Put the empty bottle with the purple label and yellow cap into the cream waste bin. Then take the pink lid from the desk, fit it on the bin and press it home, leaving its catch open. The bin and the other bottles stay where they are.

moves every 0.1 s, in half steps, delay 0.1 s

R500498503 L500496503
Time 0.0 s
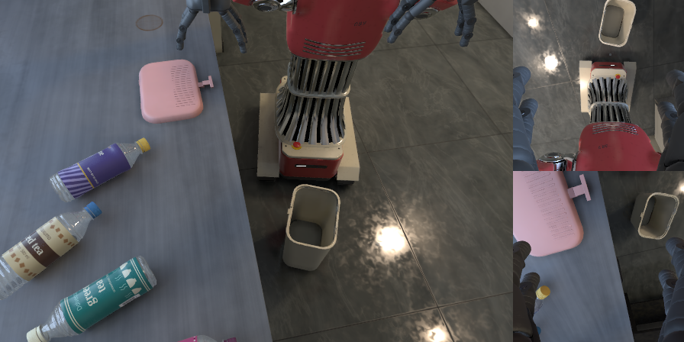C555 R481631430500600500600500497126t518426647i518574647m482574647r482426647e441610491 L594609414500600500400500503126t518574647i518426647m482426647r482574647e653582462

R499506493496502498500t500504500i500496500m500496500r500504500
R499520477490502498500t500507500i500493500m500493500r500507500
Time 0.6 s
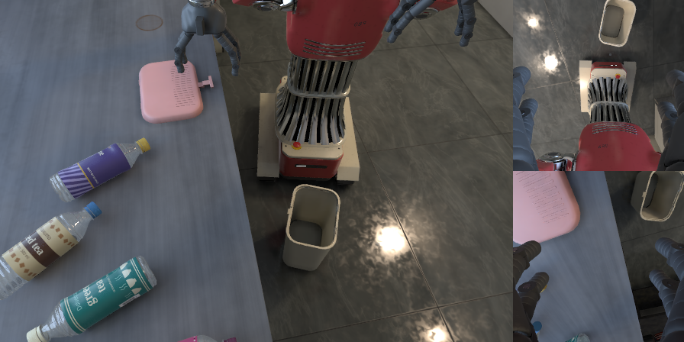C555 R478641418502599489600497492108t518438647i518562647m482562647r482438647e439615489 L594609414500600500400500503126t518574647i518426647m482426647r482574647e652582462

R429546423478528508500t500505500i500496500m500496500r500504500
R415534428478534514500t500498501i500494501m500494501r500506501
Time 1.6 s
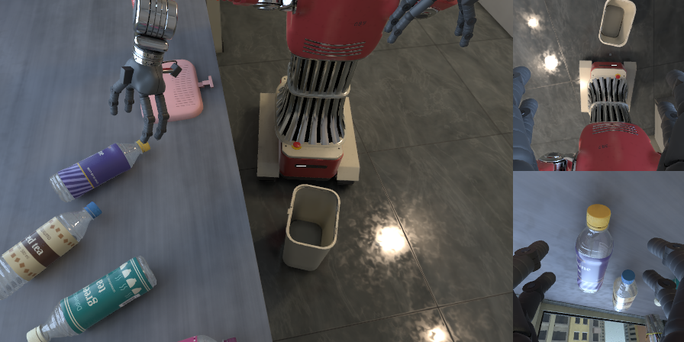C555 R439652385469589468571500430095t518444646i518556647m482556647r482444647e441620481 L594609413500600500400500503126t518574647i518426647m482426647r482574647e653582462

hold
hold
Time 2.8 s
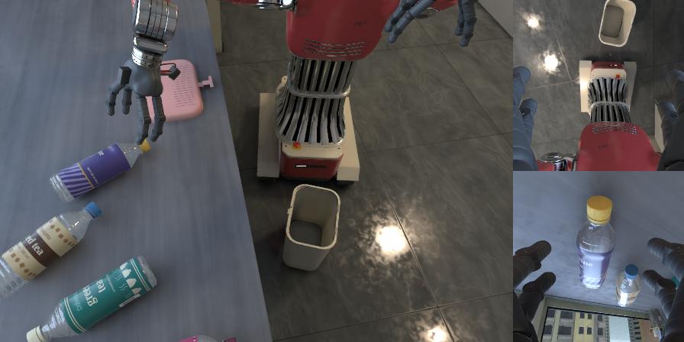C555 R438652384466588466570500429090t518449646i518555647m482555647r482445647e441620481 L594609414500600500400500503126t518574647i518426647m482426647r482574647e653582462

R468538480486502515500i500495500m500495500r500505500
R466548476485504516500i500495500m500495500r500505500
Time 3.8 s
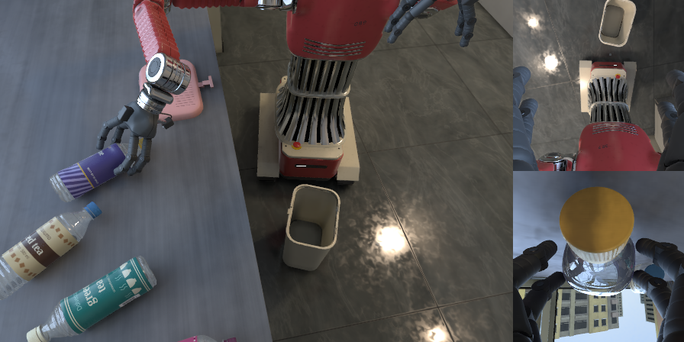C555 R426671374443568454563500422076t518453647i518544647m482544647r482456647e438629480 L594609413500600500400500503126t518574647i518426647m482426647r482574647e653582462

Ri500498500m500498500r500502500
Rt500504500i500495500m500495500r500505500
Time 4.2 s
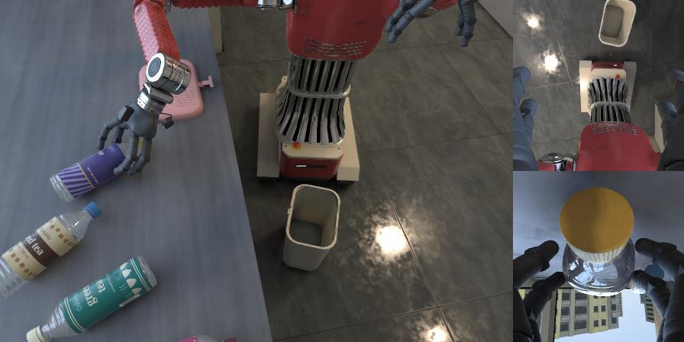C555 R426671374444569454563500422071t518455647i518542647m482542647r482458647e438630480 L594609413500600500400500503126t518574647i518426647m482426647r482574647e653582462

Rt500505500i500495500m500495500r500505500
Rt500505500i500495500m500495500r500505500
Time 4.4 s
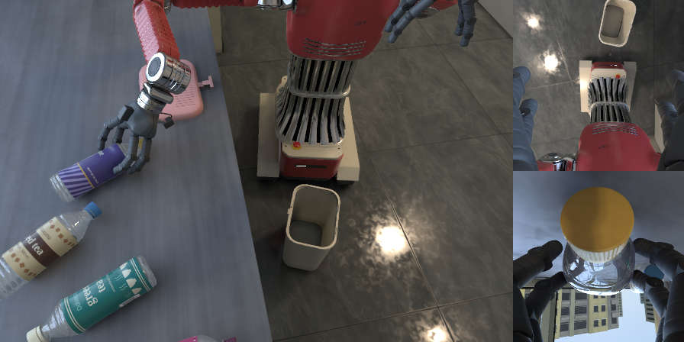C555 R426671374444569454563500422066t518458647i518540647m482540647r482460647e438630480 L594609414500600500400500503126t518574647i518426647m482426647r482574647e653582462

Rt500505500i500495500m500495500r500505500
Rt500505500i500500499m500495500r500500499
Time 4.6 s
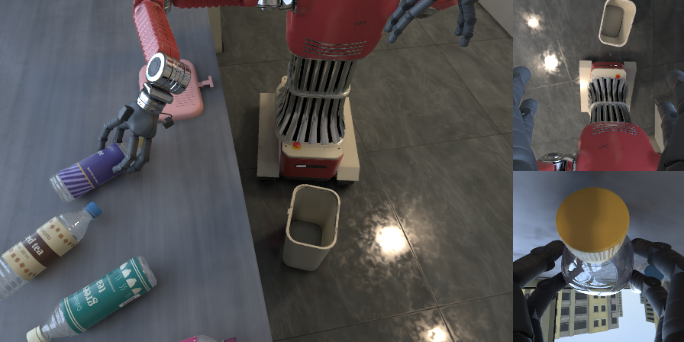C555 R426671374444569454563500422060t518462647i518538647m482537647r482462647e438630480 L594609414500600500400500503126t518574647i518426647m482426647r482574647e653582462

Rt500505500i500501500m500495500r500499500
Rt500502500i500496500m500497500r500504500
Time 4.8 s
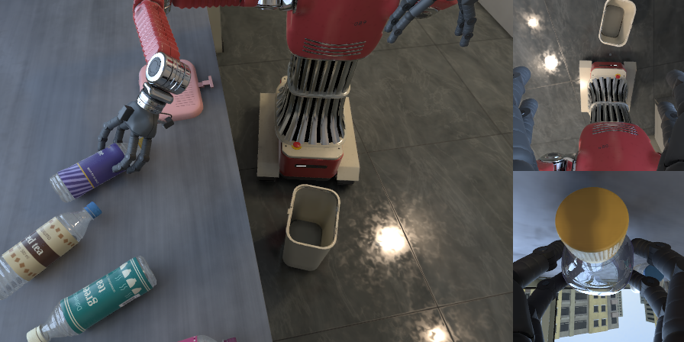C555 R426671374444569454563500422059t518463647i518538647m482536647r482462647e438630480 L594609414500600500400500503126t518574647i518426647m482426647r482574647e653582462

Rt500505499i500489499m500492499r500510499
Rt500508498i500483497m500486497r500515497
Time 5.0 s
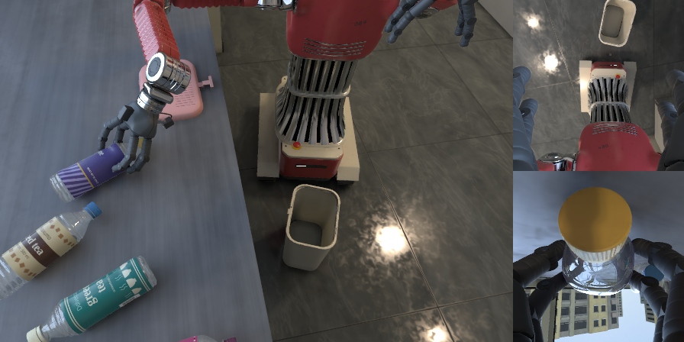C555 R426671374444569454563500422058t518464647i518538647m482535647r482462647e438630480 L594609414500600500400500503126t518574647i518426647m482426647r482574647e653582462

Rt500509498m500485497
Rr500514498
Rm500487497
hold
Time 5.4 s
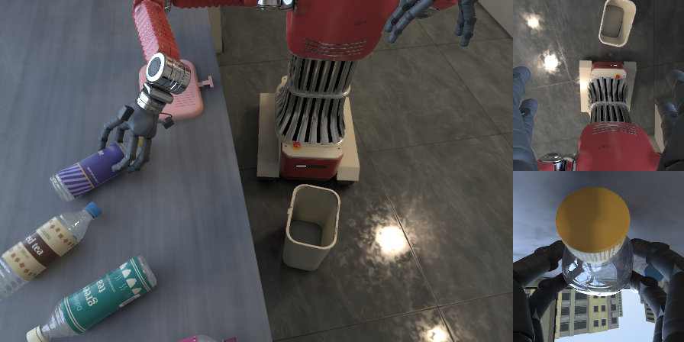C555 R426671374444568454563500422055t519465646i518536646m482534646r482464646e438630480 L594609414500600500400500503126t518574647i518426647m482426647r482574647e653582462

hold
R496468501
R493440501503496500500
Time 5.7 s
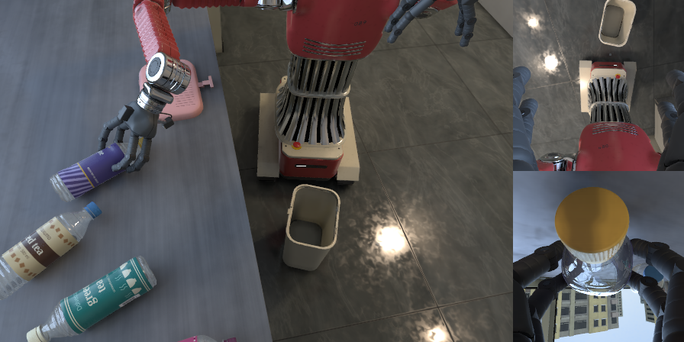C555 R426671374444568454563500422055t519465646i518536646m482533646r482464646e438630480 L594609414500600500400500503126t518574647i518426647m482426647r482574647e653582462

R501428502504492499500
R513434502506490500500
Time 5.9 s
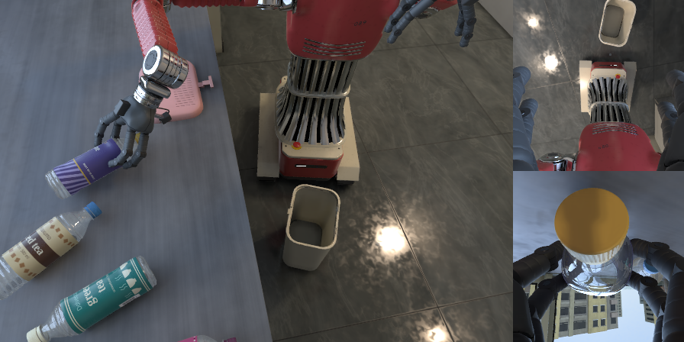C555 R425665374444569454564501423055t519465646i518536646m482533646r482464646e438628481 L594609413500600500400500503126t518574647i518426647m482426647r482574647e653582462

R534444505510478502500
R556458510514464504500e499482514
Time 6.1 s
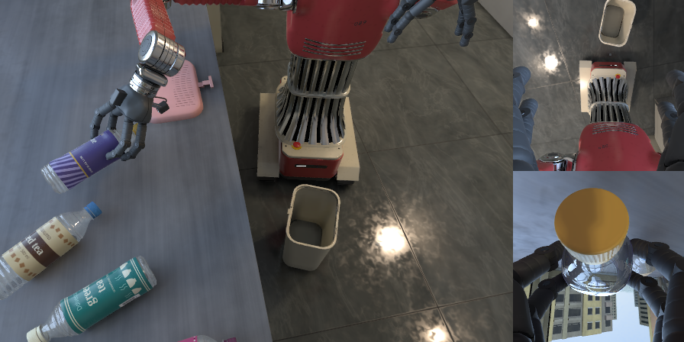C555 R427658374446570453567502426055t519465646i518536646m482533646r482464646e439626481 L594609414500600500400500503126t518574647i518426647m482426647r482574647e653581462

R577470516516452507500e496484520
R588482520519446510500
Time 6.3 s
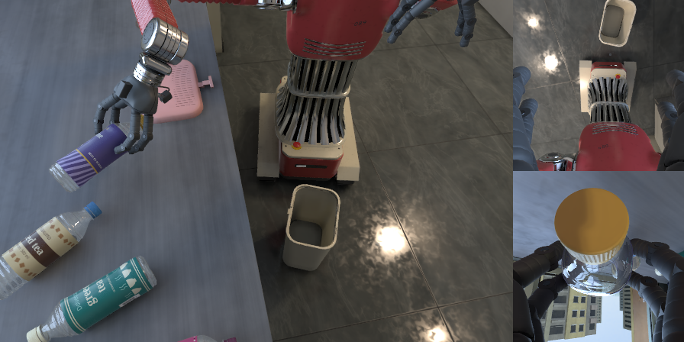C555 R433654375451572450576507436055t519465646i518536646m482533646r482464646e439624482 L594610413500600500400500503126t518574647i518426647m482426647r482574647e653582462

R592488521519442510500
R593492520518440511500
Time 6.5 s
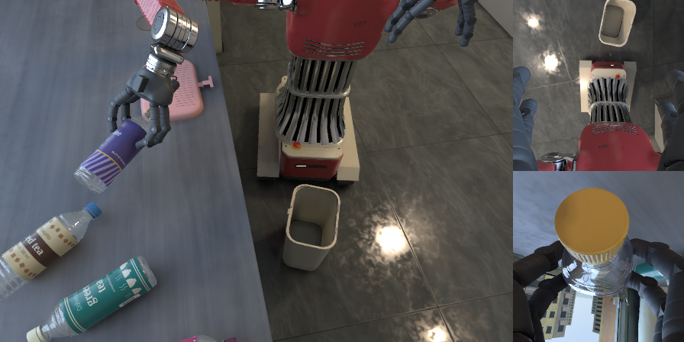C555 R443652377459574446587514453055t519465646i518536646m482533646r482464646e438623484 L594609414500600500400500503126t518574647i518426647m482426647r482574647e653582462

R592496521515440514500
R593500523516440515500e500494506
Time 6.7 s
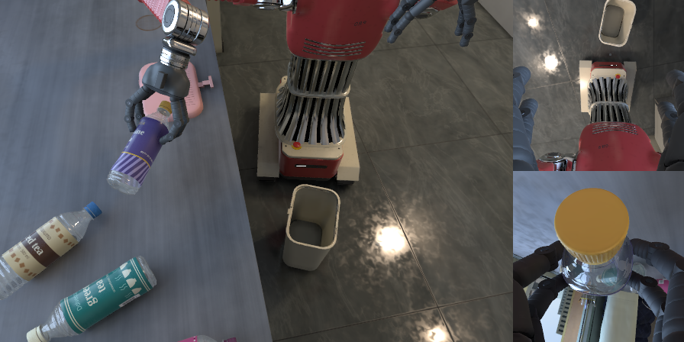C555 R453651379468576443595521475055t519465646i518536646m482533646r482464646e438623485 L594609414500600500400500503126t518574647i518426647m482426647r482574647e653582462

R592502524514440517500e503488503
R592502524511440517500
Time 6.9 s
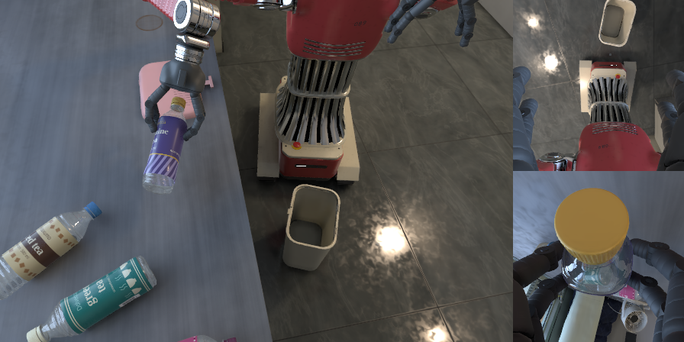C555 R464652381477577441596528499055t519465646i518536646m482533646r482464646e438622486 L594609414500600500400500503126t518574647i518426647m482426647r482574647e653582462

R587506525511440517500
R587510525510440518500
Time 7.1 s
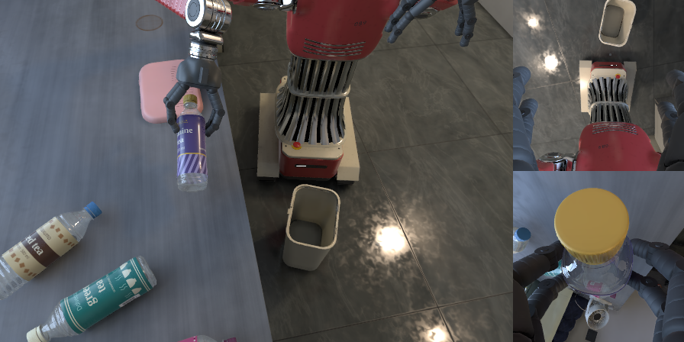C555 R474652383485579440592534521055t519465646i518536646m482533646r482464646e438621486 L594609414500600500400500503126t518574647i518426647m482426647r482574647e653582462

R585518525508440519500
R577526526507442520500e508496488
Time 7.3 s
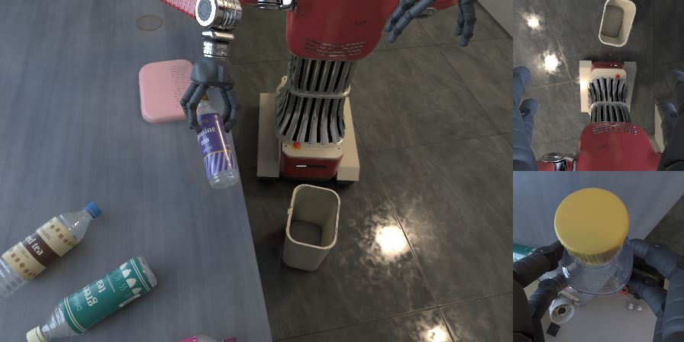C555 R484654386493580441582539543055t519465646i518536646m482533646r482464646e438621485 L594609413500600500400500503126t518574647i518426647m482426647r482574647e653582462

R570538524508442522500e507500486
R566548522508442522500e508502482
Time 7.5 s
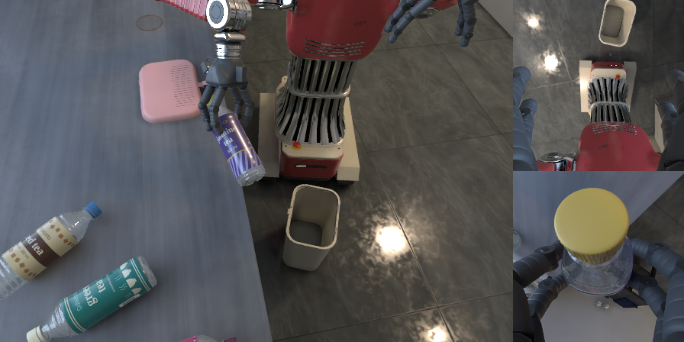C555 R493657389500582442567543561055t519465646i518536646m482533646r482464646e439621483 L594609414500600500400500503126t518574647i518426647m482426647r482574647e653582462

R561558519507442523500e507506481
R558562519505442525500e510508475
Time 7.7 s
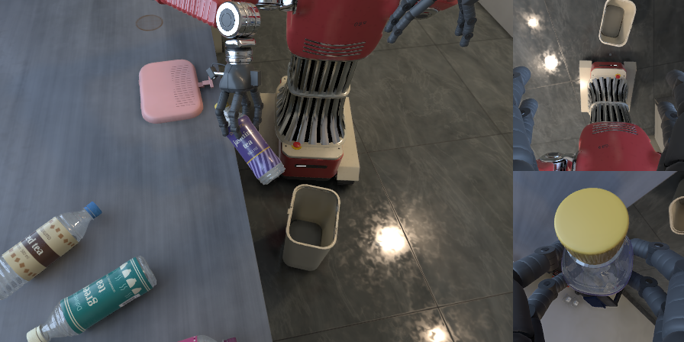C555 R500663391505584446548546575055t519465646i518536646m482533646r482464646e440621481 L594609413500600500400500503126t518574647i518426647m482426647r482574647e653582462

R555570519505444525500e512512471
R554578517504442526500e517510467
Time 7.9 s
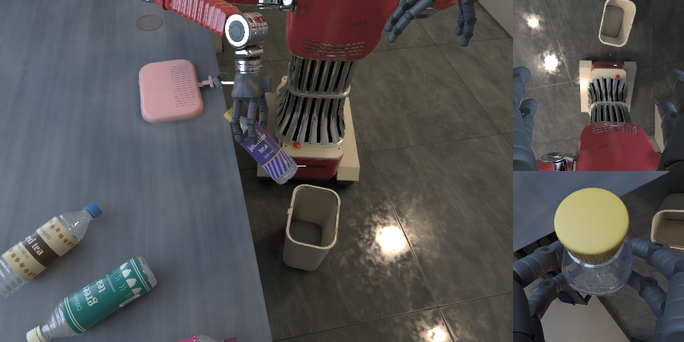C555 R507670393508585449525548584055t519465646i518536646m482533646r482464646e441622479 L594609414500600500400500503126t518574647i518426647m482426647r482574647e653582462

R550584515501442526500e520512465
R551590514499442527500
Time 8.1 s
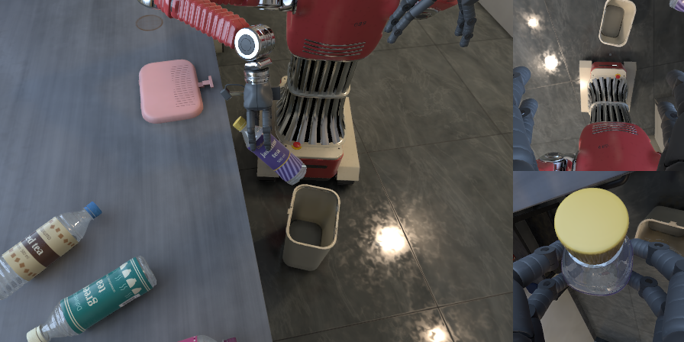C555 R513679395511587452502548588055t519465646i518536646m482533646r482464646e443623475 L594610413500600500400500503126t518574647i518426647m482426647r482574647e652582462

R550596512498444525500
R549600511495446525500
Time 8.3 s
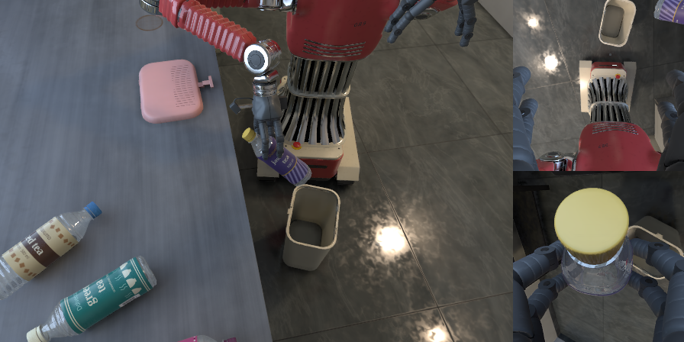C555 R519689396512588455477547585055t519465646i518536646m482533646r482464646e446625470 L594609414500600500400500503126t518574647i518426647m482426647r482574647e652582462

R549600511495450525500e535524449
R550594510494454524500e547522444
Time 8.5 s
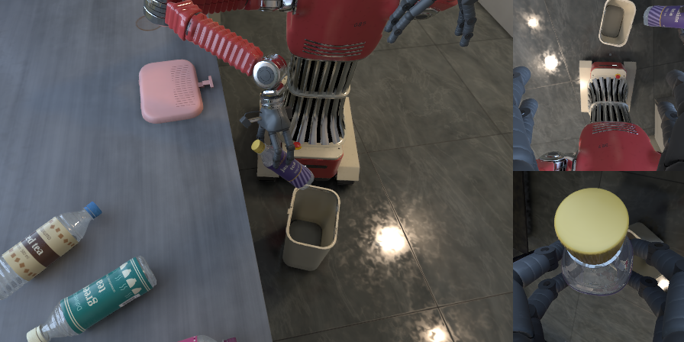C555 R524701397512589456455545578055t519465646i518536646m482533646r482464646e449628465 L594609414500600500400500503126t518574647i518426647m482426647r482574647e652582462

R551584507494460521500e547526447
R552584508494466521500e553532445
